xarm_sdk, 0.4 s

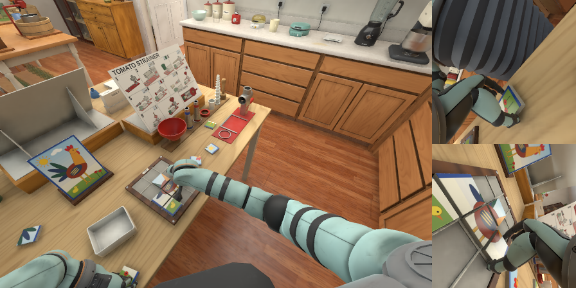R 527 26 26, 26 -25 -93, 71 70 1, 35, tips 12 5 105, 13 69 105, 5 37 53. L 223 211 13, 25 -15 -96, 51 86 0, 31, tips 13 -10 105, 13 -70 106, 5 -37 54. Base. Camera 103 -17 645, 67 -17 -72, -23 -97 1
right.set_servo_cartesian([527.1, 26.1, 25.9, 179.6, 21.2, 134.4])
right.set_gripper_position(371)
right.move_thumb(12.3, 5.5, 104.6)
right.move_index(12.6, 69.2, 105.2)
right.move_middle(5.3, 37.4, 53.2)
left.set_servo_cartesian([222.6, 211.0, 12.5, -179.9, 16.9, 149.6])
left.set_gripper_position(326)
left.move_thumb(12.8, -9.8, 104.6)
left.move_index(12.9, -69.5, 105.6)
left.move_middle(5.2, -37.0, 53.8)
base.move(0.0, 0.0, 0.0)

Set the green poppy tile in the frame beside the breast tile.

right.set_servo_cartesian([527.0, 26.2, 26.0, 179.6, 21.2, 134.4])
right.set_gripper_position(440)
right.move_thumb(12.3, 1.9, 104.6)
right.move_index(12.6, 75.5, 105.2)
right.move_middle(5.2, 37.2, 58.5)
left.set_servo_cartesian([222.6, 211.1, 12.1, -179.9, 16.8, 149.6])
left.set_gripper_position(167)
left.move_thumb(13.6, -20.1, 103.5)
left.move_index(13.8, -59.0, 104.7)
left.move_middle(5.2, -38.0, 52.2)
base.move(0.0, 0.1, 0.0)
